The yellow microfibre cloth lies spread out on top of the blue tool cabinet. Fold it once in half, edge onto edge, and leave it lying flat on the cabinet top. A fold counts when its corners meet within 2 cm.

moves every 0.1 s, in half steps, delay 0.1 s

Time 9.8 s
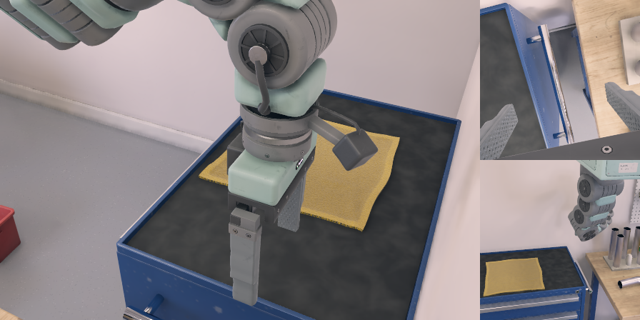C535 R511603348500600500457500410110e462536372

hold
B500500504
B500501514
B500502527
B500503540
B500503551
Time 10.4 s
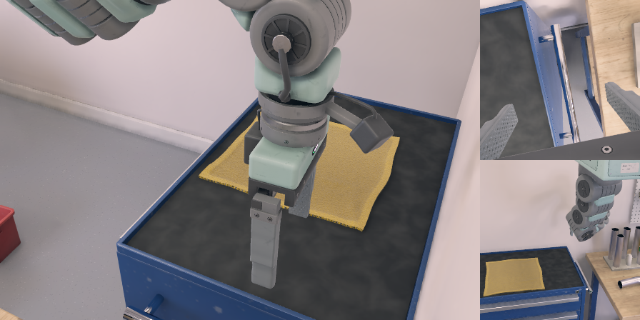C535 R517603356500600500462500408110e466536375

B500504560
B501504567
B501505572
B501505574
B501505573
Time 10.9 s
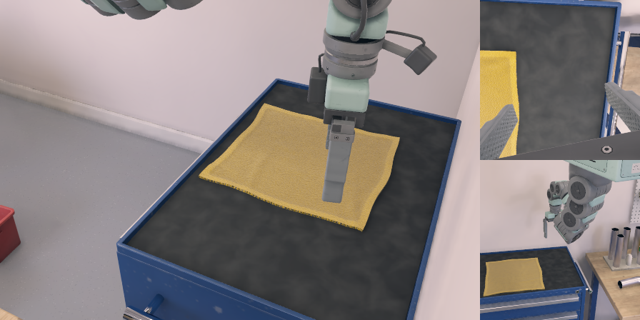C535 R537603394500600500486500401110e482536399

B501504570
B501504564
B501504556
B501503546
B500502535
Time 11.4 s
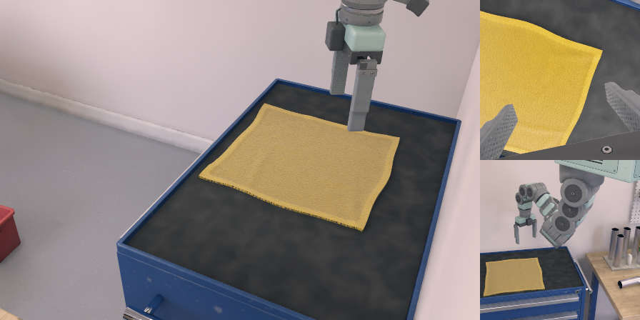C535 R547603435500600500510500401110e493536428

B500501522
hold
hold
hold
hold
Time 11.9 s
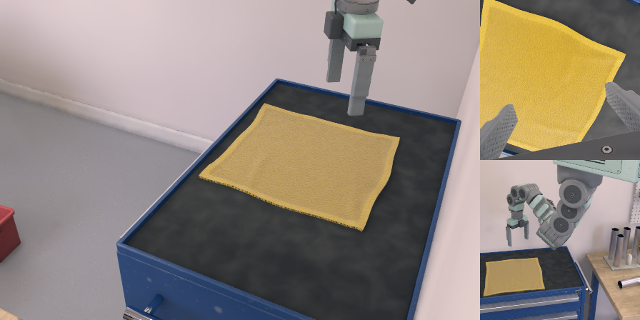C535 R548603444500600500515500401110e494536437

hold
R509516518498508499460e505520511
R519534540497516498460e513536531
R527550560498524496460
R533558569498530496500
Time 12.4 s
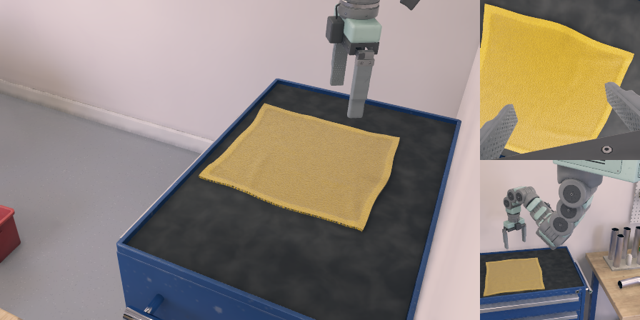C535 R550608450501600499508499400110e496540440

R535564576497532493500
R540562576496532492460
R536562574496532492460
R541560577494532491460
R536564574494532491467
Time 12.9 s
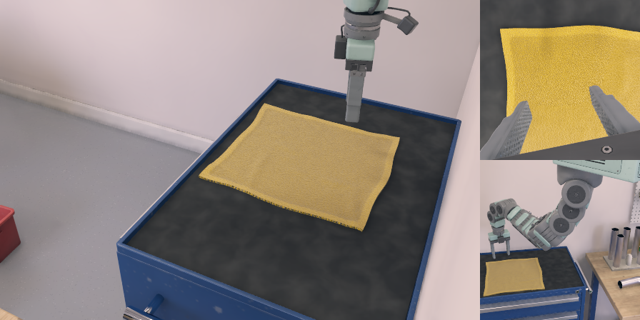C535 R559625469504600496478496402069e502548463

R535560576496530492500e525504598
R529548557497526493500e528496573
R524532543497518493500e525482559
R513518524e516488533
R504506508499502497500
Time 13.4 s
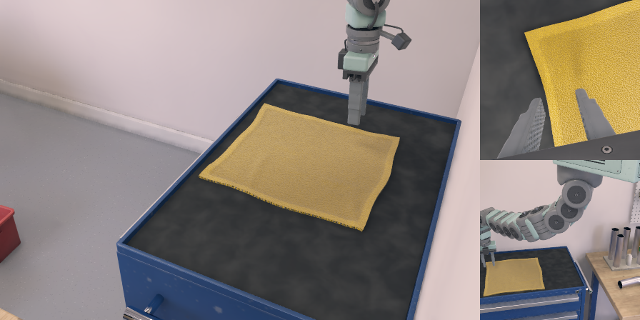C535 R566638485506599491457495410040e509546487

hold
hold
hold
hold
R502526501495500489500
R501550498491500482500
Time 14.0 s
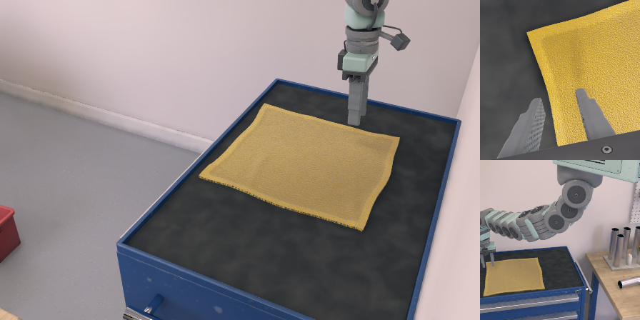C535 R567639485508599491457495410040e508548488

R496552499493500485500
R503530499
R502514501499500497500
hold
hold
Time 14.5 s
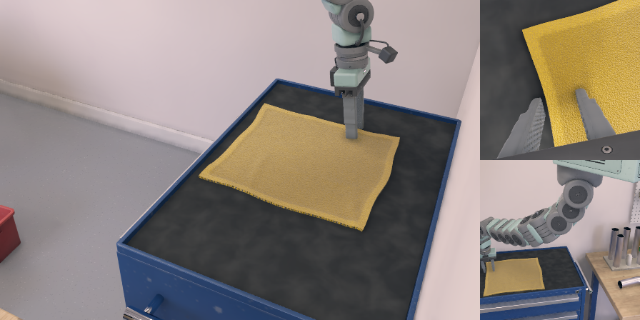C535 R567647485516598487456495410040e504554489

R499506502500500500495
R499504502
hold
hold
R501504503501500498497
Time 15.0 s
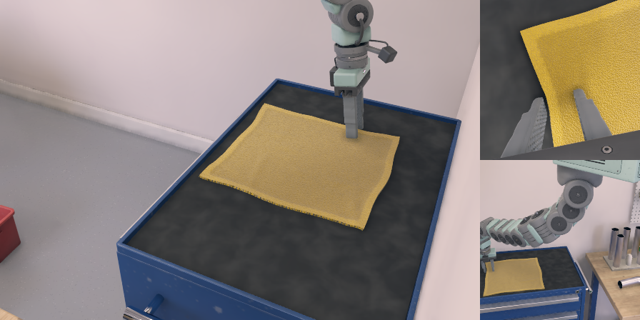C535 R567647485516598486456495410036e504554489

hold
R499504502500500500497
R498504499
R497504498
R496504495
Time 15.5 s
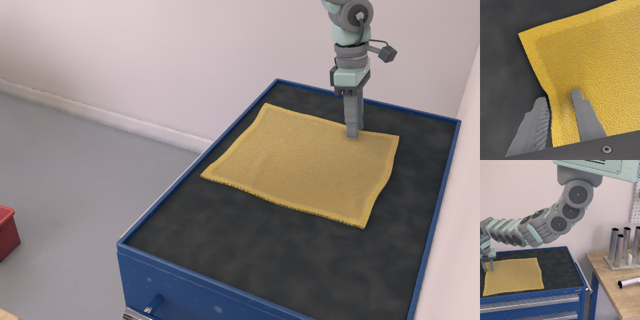C535 R567647485516598486456494410030e504554489

R495506494503498499497e491506489
R491506496513496495500e473508472
R492504497527494489497e460502453
R495500494533492484500e456508433
R496498495534492482495e450516421
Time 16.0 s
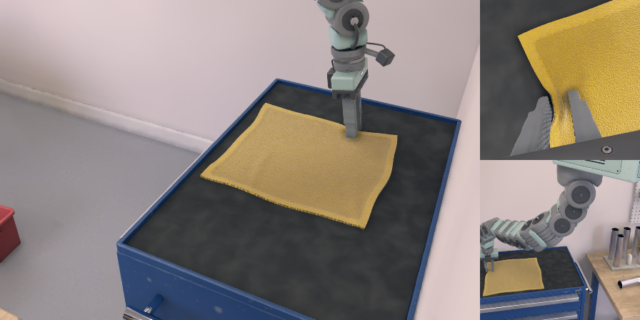C535 R566647485520598496458505409024e499555484

R496496495530492484500e462518425
R502494497527494485500
R505494496527494485492
R498498492529494486500e471538387
R495500494527494489495
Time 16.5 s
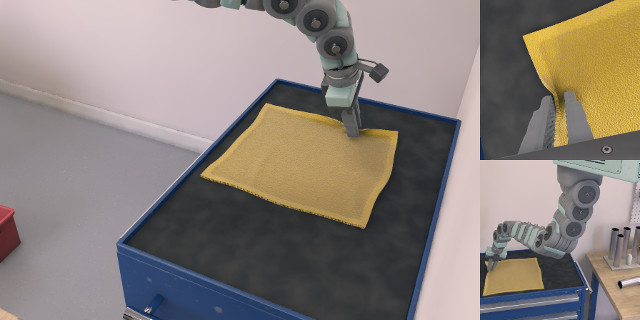C535 R566645483534591525467537413011e488561458

R490504493520496492495e477534421
R495500497513496495500e486524449
R494504491507498497500
R497504493
R499504494500500500490
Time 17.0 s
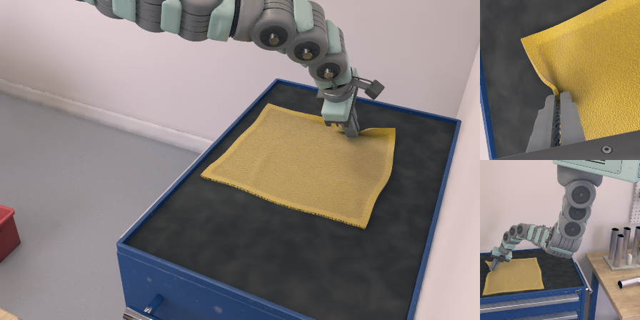C535 R565645482538585537472549417005e484566447

R499500494503500499500
R497490491507498497500
R493482485509498497500
R495476489509498497500
R496478495
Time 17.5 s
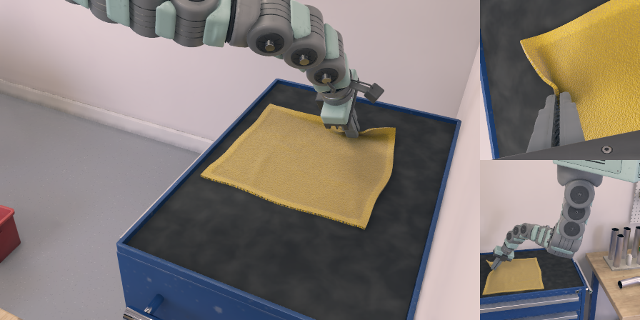C535 R564643479539582541473553420004e482566441

R499486497503498499500
Re498508489
R502498501
hold
hold
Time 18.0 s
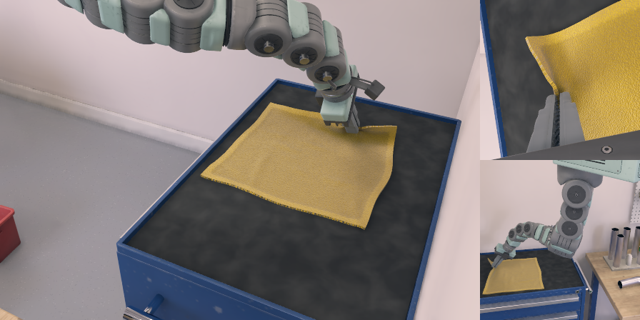C535 R564640479539581543475555420004e482567439

hold
hold
R495490489502500501500
R490480479
R483480464503500502500
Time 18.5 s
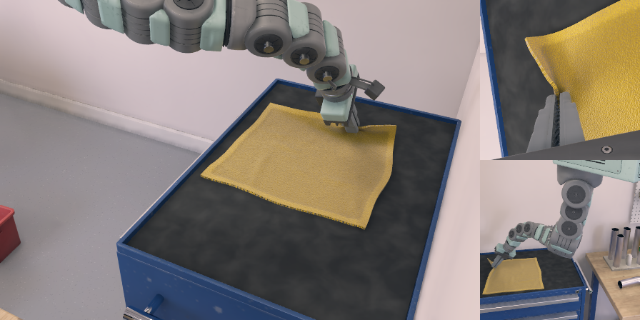C535 R563639477539581543474555420004e481566436

R480486459504498505500
R479492454504498505500
R480496452504500505500
R478506448501500506500
R477510442499500509500
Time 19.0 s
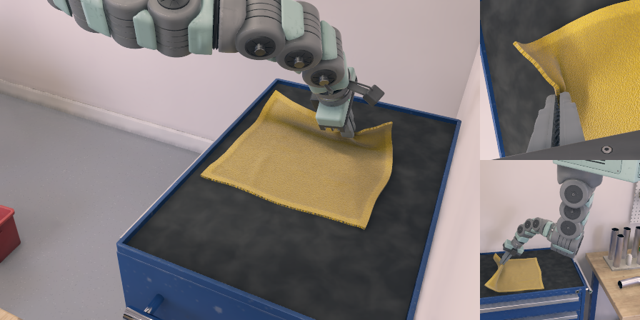C535 R558636465535582545472555422004e477565427

R473514437498500510500
R471514433495500511500
R471512429491502513500
R470510428490502515500
R467508428490502515500
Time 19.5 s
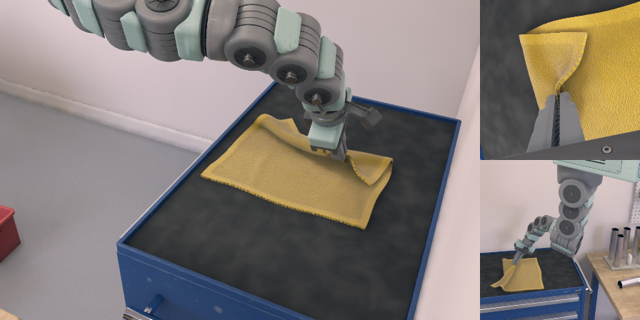C535 R551639450529586542467550420004e476563422

R468508427487502515500
R470506428486500517500
R472504432486500517500
R477504442488500514500
R481504460492500509526
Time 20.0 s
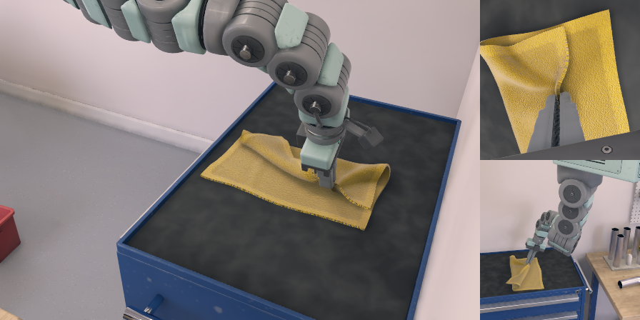C535 R543641431517593532461536416004e478558419

R489502478
R496500488
R499498497499500502500
hold
hold
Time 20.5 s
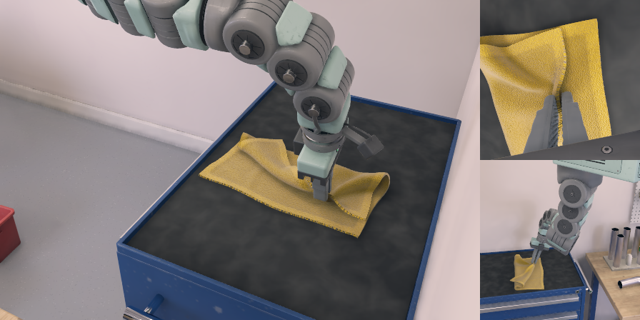C535 R540641425513595529459532414012e479557419

hold
hold
hold
hold
R499496497497500501503
R499490494493500503506
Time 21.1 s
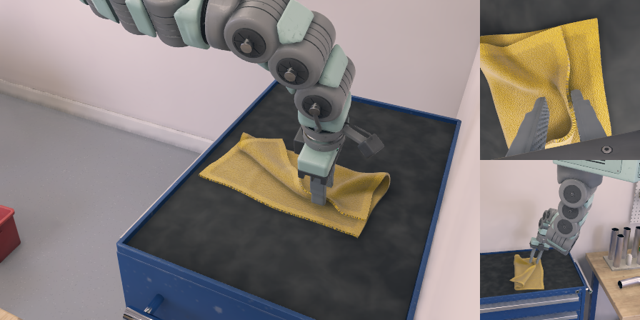C535 R540641425513595528459531414030e479556419

R497486493493500503500e497494493
R496482492492500504507e494494491
R494472498491500506500e495492489
R495464514488500506500e496488495
R489466534484502509500e497490505
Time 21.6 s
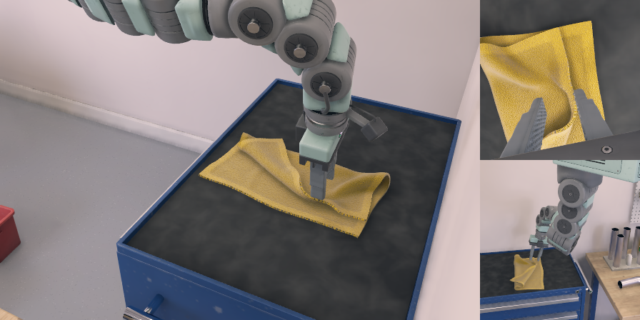C535 R539635424510597521458523412037e479555418

R483476556483506510500
R475490575485510511500
R471498584486512510500
R473502588490512508500
R471506587490510508500
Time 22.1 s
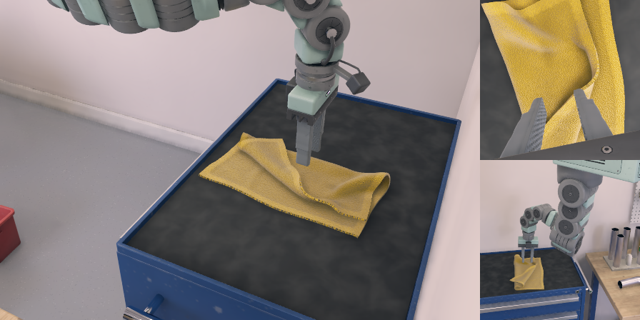C535 R534631441503600505450506413037e478552424

R468510588491510506500
R467512589493508507500e506544555
R467514587493508507500e507546561
R475508585494508505500e509524560
R475514568495506504500e507512549
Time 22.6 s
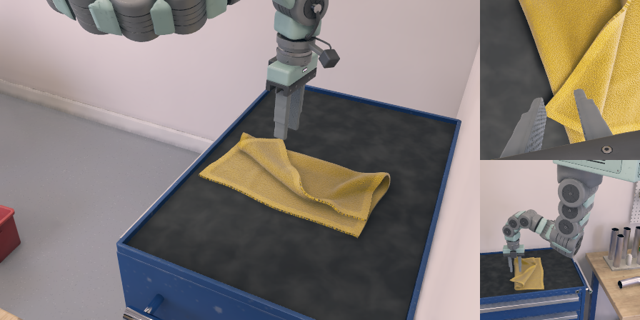C535 R525634465498600497443496418037e480559438

R481510548496504502500e505504535
R490504525
hold
hold
hold
R507538490499490502507
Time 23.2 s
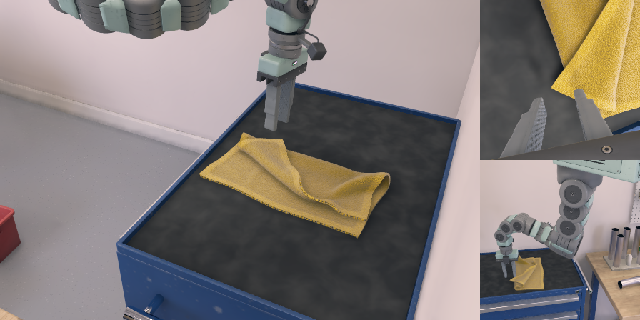C535 R522636473496600494441493420037e481561445

R511570481499480502500
R506560485
R505526493501494498500
R503508499
hold
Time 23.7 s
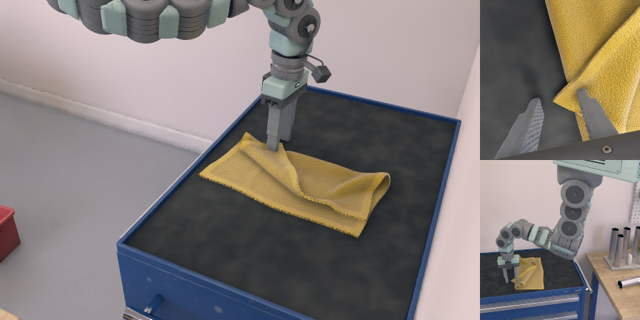C535 R524646471495600494449492414044e480566447

R503504499500500500492
hold
hold
hold
hold
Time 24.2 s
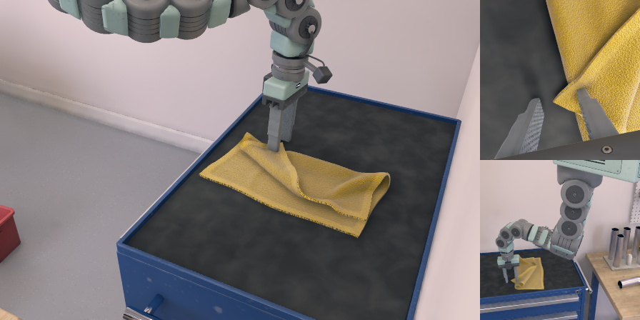C535 R524646471495600494449492414044e481566448

R499502502501500498500
R499504502501500498494
R498504499
R497504498501500498497
R496504495
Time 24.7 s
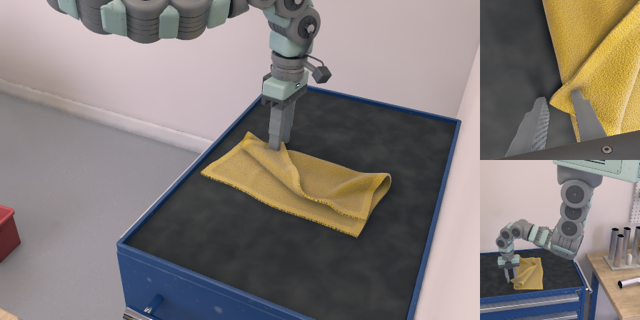C535 R524646470496600493449492414027e480566447

R496504495504500498497
R497502493515500493500
R497500493527500485490
R495498494533500481500
R492498497535500481494e430524425
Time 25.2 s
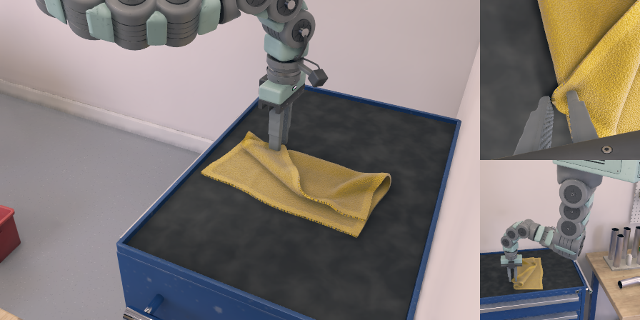C535 R523646469501600503449503414015e475566439

R495498497536500479500
R496498495534500480495
R494502491521502488500
R495504494
R496504495
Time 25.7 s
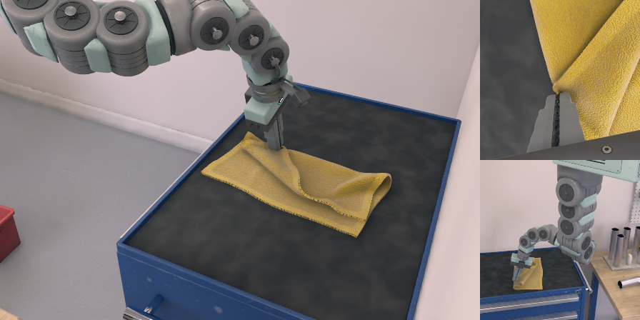C535 R522645467517594529452533419004e459571423

hold
R499504497502500501490
R498502499
R497492498
R495480497498502499500
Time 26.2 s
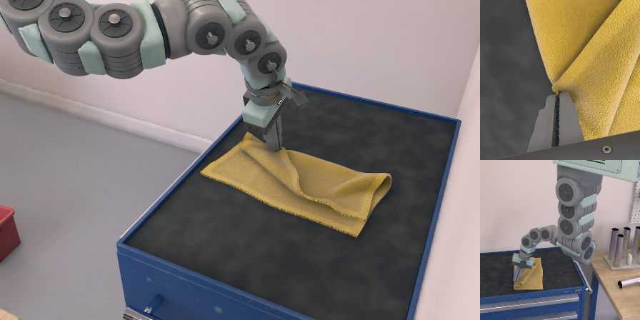C535 R521645467517594530452534419003e458571422

R495470497500504500500
R495470497
R498482496500502500500
R500494500500502500500
hold
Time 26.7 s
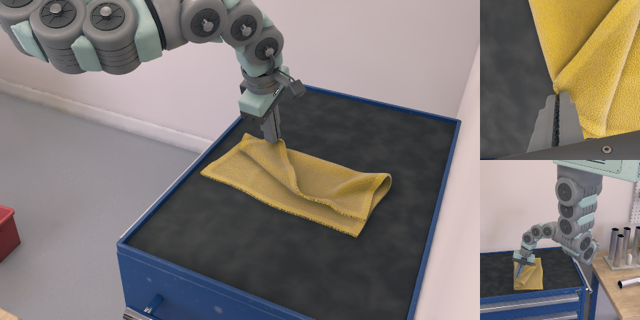C535 R520639466518594529450534420003e457568420

hold
R485488490500510500500
R468480480499520502500e461498485
R453482473498528503500e446506490
R451486469498532503500e442506489
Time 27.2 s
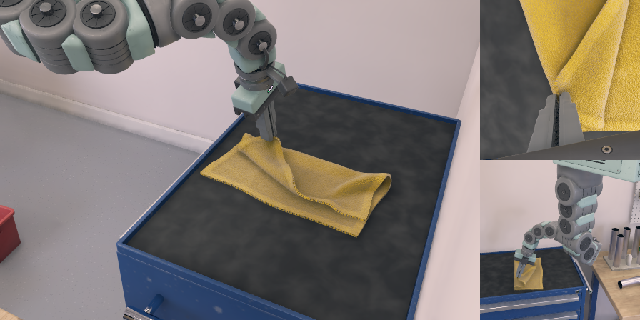C535 R517636464520594527444533424003e453567419

R446496465498534503500
R445506467498534506500
R445512467498536506500
R447514468498536503500
R445526467498536503500
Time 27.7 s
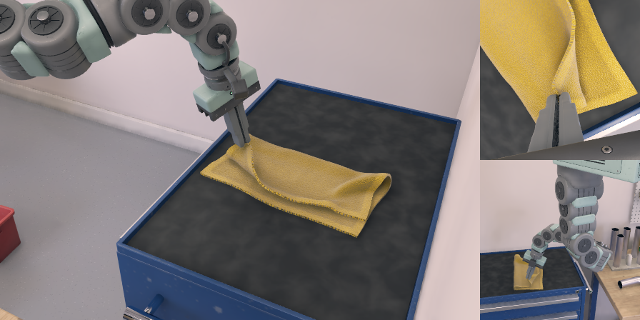C535 R502636454524596516420529447002e433569417

R448532469499532504500e441508505
R458528473499526504500e454504503
R468524480498520503500
R481514489499512502500
hold
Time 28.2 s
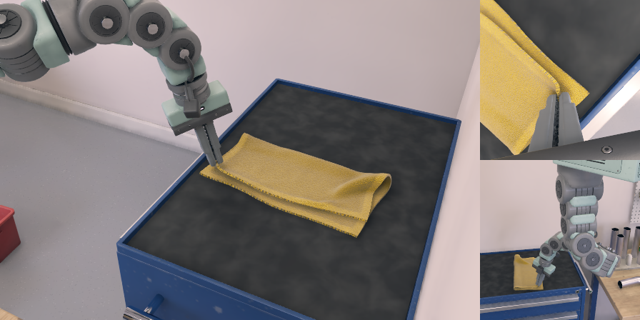C535 R490643447524597509409526467002e422571418

hold
hold
R498498499500500500528
R497496498499500502531
R495494497
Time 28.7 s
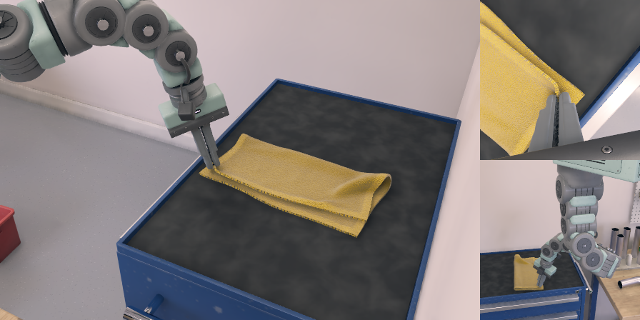C535 R490643447524597509409526468002e421571418

R494490498499500504534
R492486497498500506500
R497480498497500508524e518488495
R501470498496500509500e541456472
R511460495495498511500e565426455
